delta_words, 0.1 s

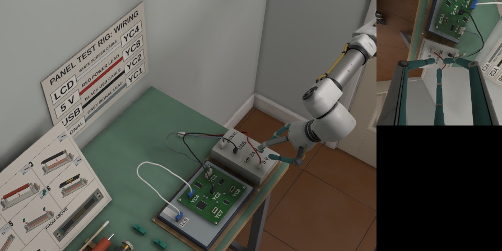R 237 1307 970, -46 83 32, -56 -55 62, 26, tips 0 -19 200, 17 10 199, -17 10 199. Base. Camera 1437, 0 78 63, 100 0 0

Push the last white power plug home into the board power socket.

R left 14 up 18 away 30 tipnear 9 cw 9 tipleft 3 open 1t500500500i501500500m500500500
